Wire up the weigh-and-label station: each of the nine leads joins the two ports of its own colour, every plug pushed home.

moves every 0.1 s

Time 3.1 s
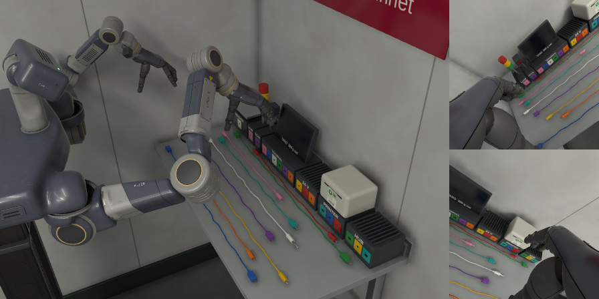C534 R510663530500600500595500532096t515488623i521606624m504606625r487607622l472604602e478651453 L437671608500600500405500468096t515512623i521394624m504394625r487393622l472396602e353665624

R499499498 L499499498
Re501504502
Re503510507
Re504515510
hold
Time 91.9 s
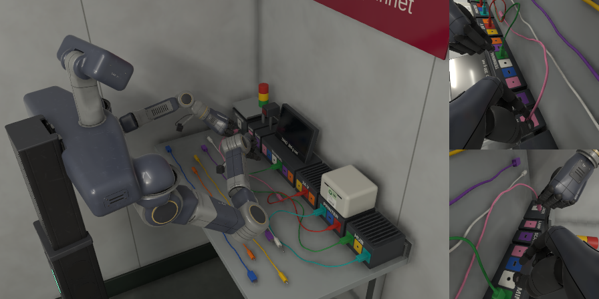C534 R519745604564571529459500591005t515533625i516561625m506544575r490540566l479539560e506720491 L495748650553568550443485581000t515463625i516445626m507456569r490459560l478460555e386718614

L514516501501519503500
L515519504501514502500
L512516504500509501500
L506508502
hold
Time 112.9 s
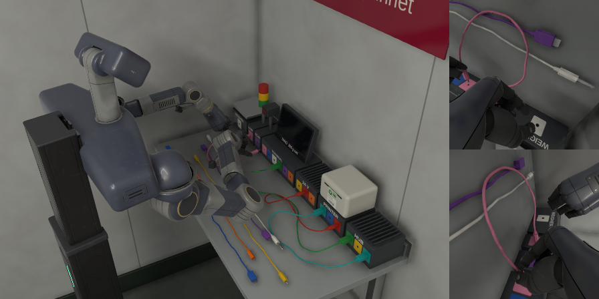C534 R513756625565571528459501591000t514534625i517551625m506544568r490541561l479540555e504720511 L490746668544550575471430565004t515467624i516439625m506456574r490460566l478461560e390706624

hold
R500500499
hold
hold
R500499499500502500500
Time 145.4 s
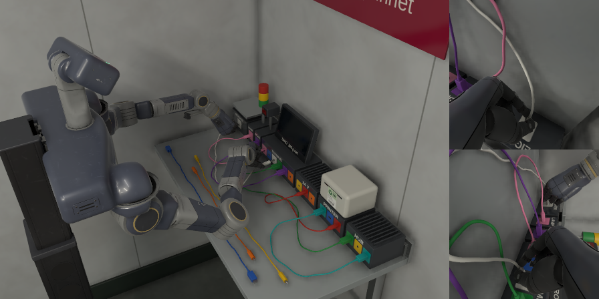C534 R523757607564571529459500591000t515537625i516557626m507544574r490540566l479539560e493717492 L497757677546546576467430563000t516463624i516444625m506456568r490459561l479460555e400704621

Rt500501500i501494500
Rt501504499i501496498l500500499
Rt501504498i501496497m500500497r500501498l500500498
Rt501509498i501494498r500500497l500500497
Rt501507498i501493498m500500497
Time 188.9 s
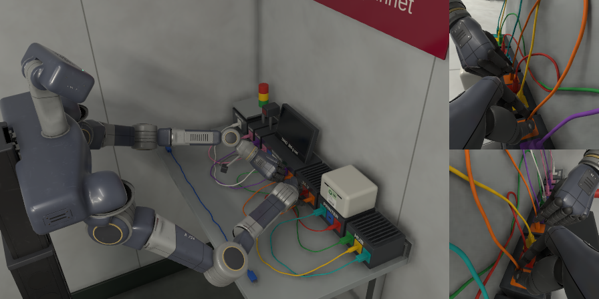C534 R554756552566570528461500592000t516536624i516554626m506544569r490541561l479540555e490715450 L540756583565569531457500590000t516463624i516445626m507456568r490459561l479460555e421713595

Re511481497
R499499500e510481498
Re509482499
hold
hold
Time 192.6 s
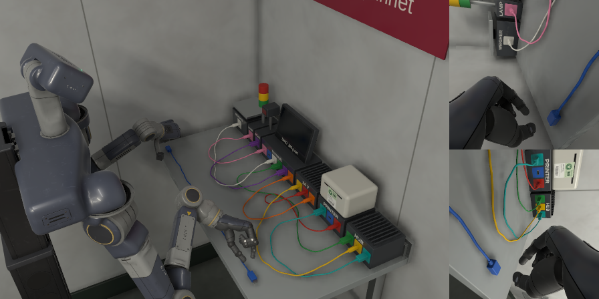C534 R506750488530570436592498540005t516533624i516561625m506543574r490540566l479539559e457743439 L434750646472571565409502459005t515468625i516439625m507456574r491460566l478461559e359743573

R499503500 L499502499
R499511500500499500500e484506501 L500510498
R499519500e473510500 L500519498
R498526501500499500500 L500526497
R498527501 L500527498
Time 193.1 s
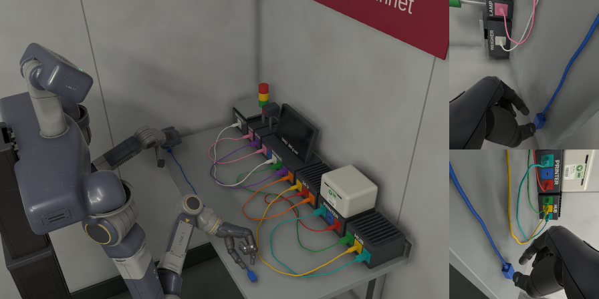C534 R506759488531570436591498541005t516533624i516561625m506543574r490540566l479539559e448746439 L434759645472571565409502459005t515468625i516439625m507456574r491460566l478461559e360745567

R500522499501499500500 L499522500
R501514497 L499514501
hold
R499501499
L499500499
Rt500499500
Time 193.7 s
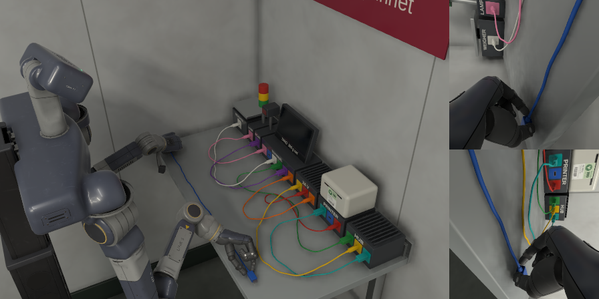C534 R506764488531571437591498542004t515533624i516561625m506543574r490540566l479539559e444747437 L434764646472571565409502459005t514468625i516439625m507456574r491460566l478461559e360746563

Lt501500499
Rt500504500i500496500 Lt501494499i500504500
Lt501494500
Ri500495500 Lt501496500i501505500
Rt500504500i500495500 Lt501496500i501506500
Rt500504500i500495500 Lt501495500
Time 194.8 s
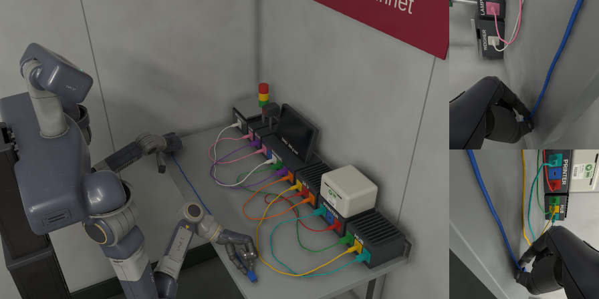C534 R506764488531571437591498542000t515537624i516555626m506543572r490540565l479539558e444747437 L434764646472571565409502459000t515462625i516445627m507456572r491460564l479461558e360746563

Rm500500497r500500497l501501498 Lt501493498m500500497r499500497
hold
Li501507498m500500498l500499499
R499497500m500501499r500501498l500500499 L499497499
R498489502 L500489497
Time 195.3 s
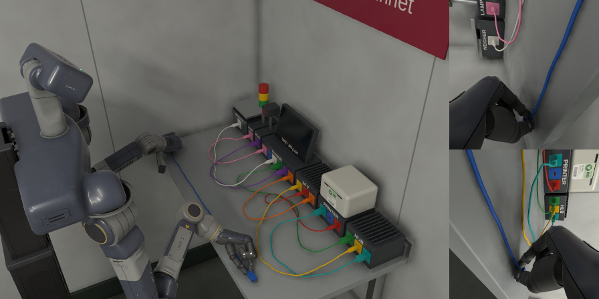C534 R506764488531571436591498542000t515537625i516555626m506543569r490540562l479540556e444747437 L434764645472571565409502459000t515463625i516446626m507456569r490460561l479460555e360746563

R497483504 L502482495
R497481505 L502481493
R497484504 L501484494
R498491502 L501491497
L500497499
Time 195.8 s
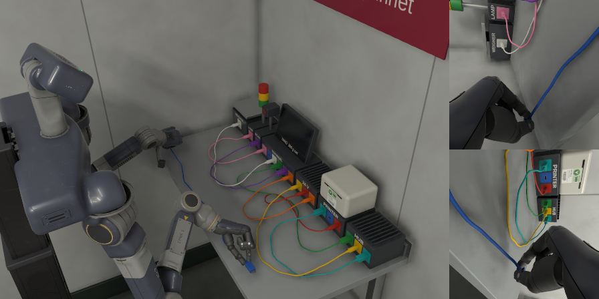C534 R505756491531571437591498542000t515537625i516555626m506544569r490541561l479540555e449746441 L435756643472571565409502459000t515463625i516446626m507456569r490460561l479460555e361745567

L499499499
hold
hold
hold
R498495500499496500500 L500494498501504500500
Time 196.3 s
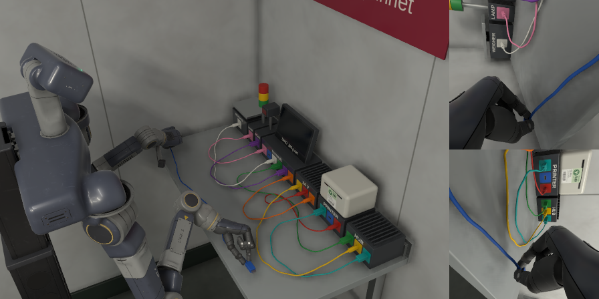C534 R505756491531571437591498542000t515537625i516555626m506544569r490541561l479540555e449746441 L435756643472571565409502459000t515463625i516446626m507456569r490460561l479460555e361745567

R498490502499491500500 L501489495501509500500
R500486505500486500500 L506486492500514500500e486492512
R505485508500481500500e505496485 L514484489500519500500
R515489512500477500500e511492482 L528488485500523501500
R525494516500475500500e516490480 L542493481500525500500
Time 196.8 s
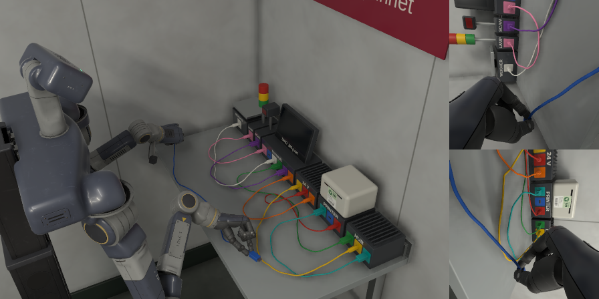C534 R508750495548570447575499567000t515537625i516555626m506544569r490541561l479540555e451744435 L442750639492570571401501487000t515463625i516446626m507456569r490460561l479460555e354741574

R531497518500475500500e519487480 L549496480500525500500
R533498518500475500500 L551497481500525500500
R533498519500474500500 L551497481500525500500
R533497518500474500500 L550497481500526500500
R534497518501474501500 L550497480500526500500
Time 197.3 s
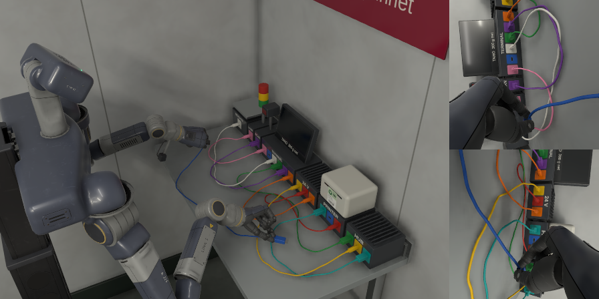C534 R526749507567570475535500594000t515537625i516555626m506544569r490541561l479540555e463735424 L472748628525571567406500535000t515463625i516446626m507456569r490460561l479460555e361729595

R534498518501475501500 L550497481500525499500
R534497518501475500500 L551498482500526499500
R534497518501474500500 L550498483500525500500
R532498516501476500500 L546497485500523500500
R529498514500480500500e530459504 L541498486500521499500
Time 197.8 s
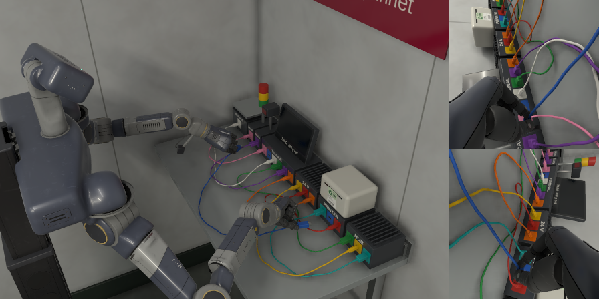C534 R545748518570571507489501599000t515537625i516555626m506544569r490541561l479540555e482713418 L500747618551571549432499573000t515463625i516446626m507456569r490460561l479460555e380713610

R528501513500481500500e522477515 L537503490500519499500
R528510513501482500500 L534512497500518500500
R525517512501485500500 L528518502500516500500
R518518509501489500500 L519519504500511499500
R509513506501493499500 L510513504500506499500
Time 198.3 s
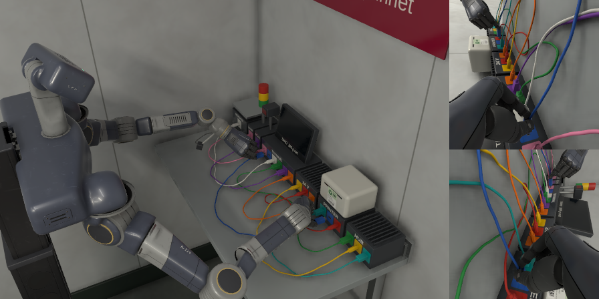C534 R559754525565571527461500592000t515537625i516555626m506544569r490541561l479540555e489710429 L518754616563571531456500590000t515463625i516446626m507456569r490460561l479460555e401713606

R502505502 L502505502
L499500500
hold
hold
hold
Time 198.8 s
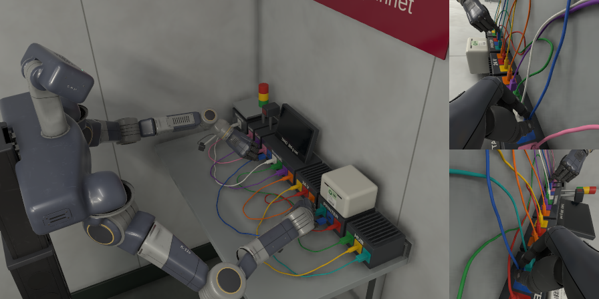C534 R560756525565570529459500591000t515537625i516555626m506544569r490541561l479540555e489712430 L519756616564571529458500591000t515463625i516446626m507456569r490460561l479460555e404713605

hold
R498499500
hold
hold
R499499500
hold
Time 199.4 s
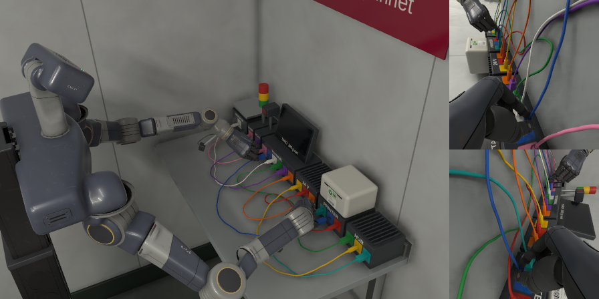C534 R560756526565570529459500591000t515537625i516555626m506544569r490541561l479540555e489712430 L519756616564571530458500591000t515463625i516446626m507456569r490460561l479460555e404713605

L500500499500501501500
R500499500501501500500 L501500499502502507500
R500499501502503499500 L503499499504502514500
R500499501502503499500 L503497499504501512500
R500500500 L502498499502500506500
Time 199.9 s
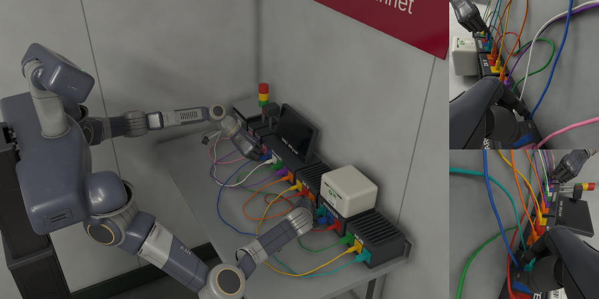C534 R561756526566569529462498592000t515537625i516555626m506544569r490541561l479540555e488713430 L520756616554578532461490592000t515463625i516446626m507456569r490460561l479460555e410706606

R504499502 L504499502
R508499505 L508499505
R507499504 L507499503
R503499502
hold
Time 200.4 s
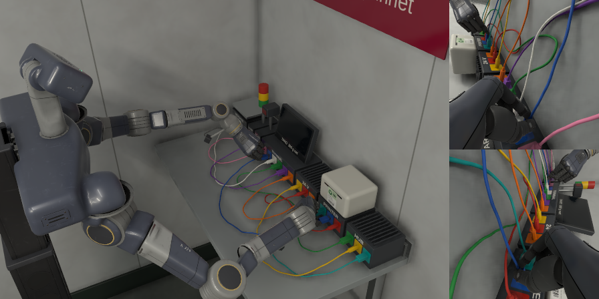C534 R563756527566569529462498592000t516537625i516554626m506544569r490541561l479540555e489712433 L522756617553579532461489592000t517463625i516446626m507456569r490460561l479460555e415704604

hold
hold
L499500500
L496500499500500498500
L494501498498500491500
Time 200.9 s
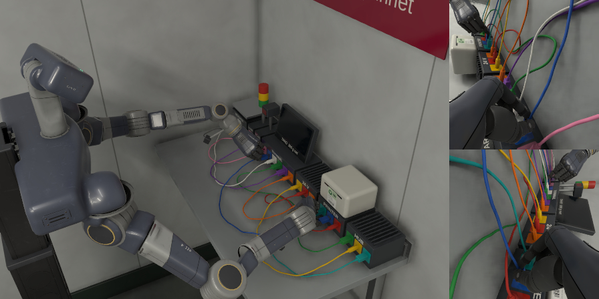C534 R563756528566570529462498592000t516537625i516554626m506544569r490541561l479540555e489712433 L521756617555578531461491592000t516463625i516446626m507456569r490460561l479460555e414705605

L493500498497500484500e473524501
L493499499498500487500
L497499499499500493500
L505500501
L510500504
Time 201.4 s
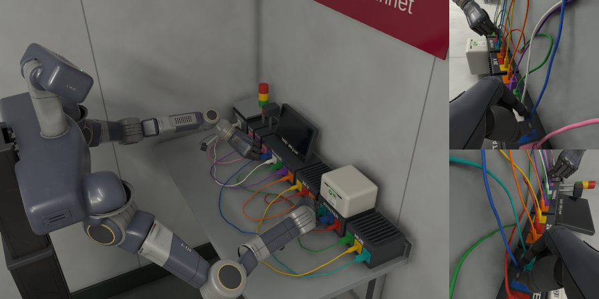C534 R563756528566569529462498592000t516537625i516554626m506544569r490541561l479540555e489712433 L521756617566569529460500592000t516463625i516446626m507456569r490460561l479460555e406713605

R506499500 L507499503
R510499501
R514498503e506494512
R518498503 L503500501
R518498502
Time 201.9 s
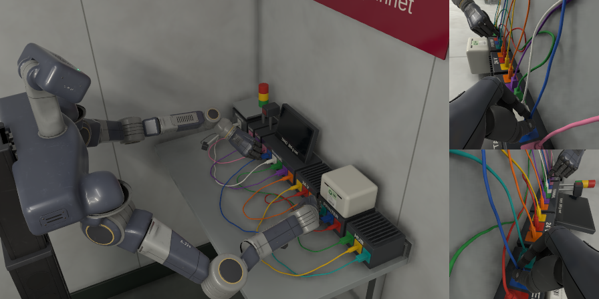C534 R565756528565570529461498592000t518536625i517553625m506544569r490541561l479540555e491711436 L522755617567569529460500592000t517463625i516446626m507456569r490460561l479460555e409711604

R513500500
R505500499
R497501498
R496501499
hold
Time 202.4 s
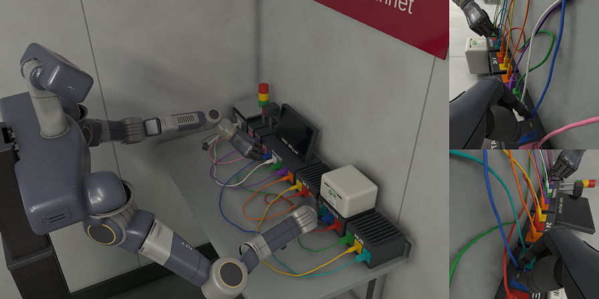C534 R564756528566569529462498592000t515536625i516553626m506544569r490541561l479540555e490712435 L522756617566569529460500592000t518462625i516446626m507456569r490460561l479460555e408712604

hold
hold
L505498504
Rt500504498i500498499m500499501r500500501l500500501 L508497506500500500500
Rt500500499i499504500m500499503r500499503l500500502 L512496509
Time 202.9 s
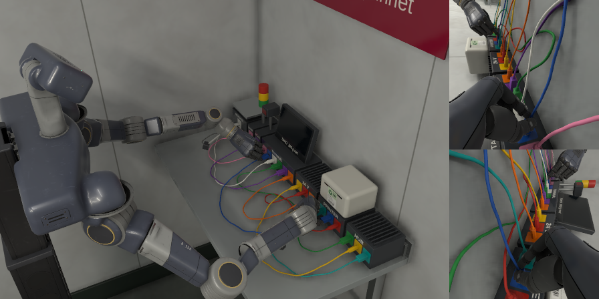C534 R564756528567569529462498592000t514536625i516554626m506544569r490541561l479540555e490712434 L523756617566570528461500592000t520462625i516446626m507456569r490460561l479460555e410711604

Rt500497500i499507500m500499505r500499505l500498503 L514497511
Rt501496500i499508500l501499503 L513498510
Rl500500502
L503500503
Ri500501500l500500501 L497501499
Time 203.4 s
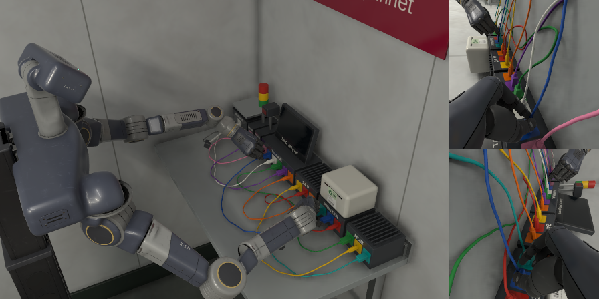C534 R564756528566569529462498592005t515532624i515561625m506543574r490540566l479539559e490712435 L524755618566570528461500592000t519463625i516446626m507456569r490460561l479460555e412710603

L497501498
L498500499
hold
hold
hold
hold
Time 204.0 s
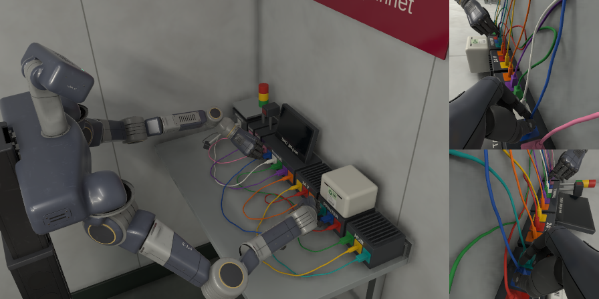C534 R564756528566569529462498592005t515532624i516561625m506543574r490540566l479539559e490712434 L524755618566569529460500592000t517463625i516446626m507456569r490460561l479460555e410711604

R494494497t500492500i500508500 L494494497t498494498i501505498r500499500
R488488495 L488488495t498502499i500497499m500500502r500500502l500500502
R481480491e499491480 L480482491t499511500i499486500m500500504r500499503e477499511
R475475488e498487475 L474477488t499515500i498483500m500500505r500500504e471498513
R469475486i499501500e495488472 L469475486m500500502r500500502l500500502e467498512
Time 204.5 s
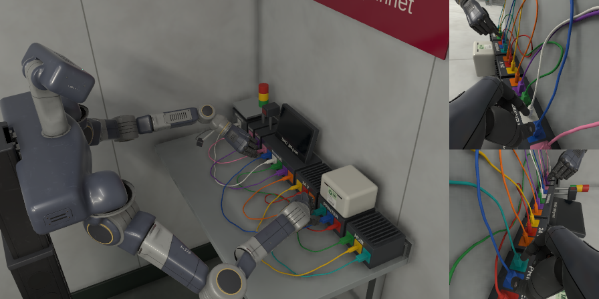C534 R557748525567569529462498592016t515525624i516569625m506543574r490540566l479539559e489708425 L516748615566569529460500592008t515470624i516437626m507456573r490459564l478460557e399711608

R467476485e492489472 L467476484t500506500m500500502r500500502
R468477485e491489475 L469477485r500500501
R472479487e492490479 L472479486i500499500
R479485490e494493485 L478485489l501501501
R485490493e496495491 L485490493
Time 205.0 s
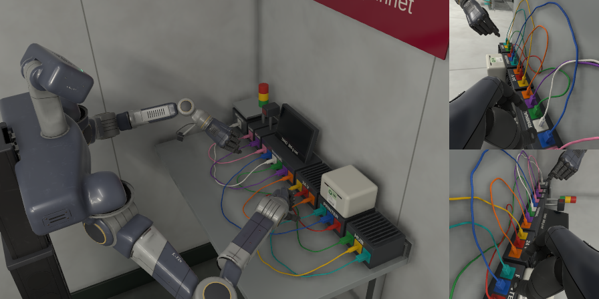C534 R541737518567569529462498592017t515524624i515569625m506543574r490540566l479539559e484703411 L500737607566569529460500592017t515476624i515431625m507456574r490459566l478460559e383710612

R492495497 L493495497
L498498499
hold
hold
hold
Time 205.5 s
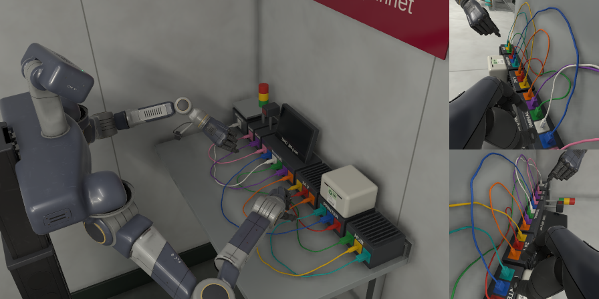C534 R539736517566569529462498592017t515524624i515569625m506543574r490540566l479539559e483702410 L499736607566569529460500592017t515476624i515431625m507456574r490460566l479461559e381710612

R499499499
hold
hold
hold
hold
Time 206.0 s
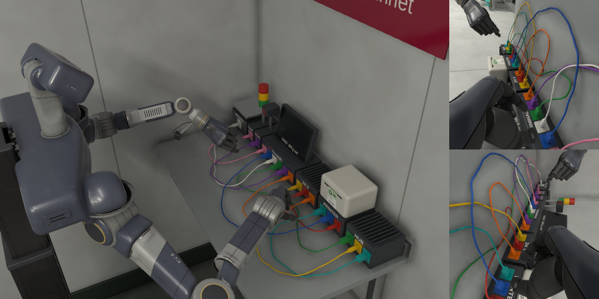C534 R539736517566569529462498592017t515524624i515569625m506543574r490540566l479539559e483702410 L499736607566569529460500592017t515476624i515431625m507456574r490460566l479461559e381710612

hold
hold
hold
hold
hold
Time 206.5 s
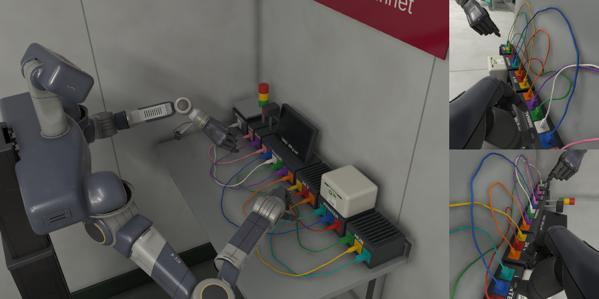C534 R539736517566569529462498592017t515524624i515569625m506543574r490540566l479539559e483702410 L499736607566569529460500592017t515476624i515431625m507456574r490460566l479461559e381710612

done
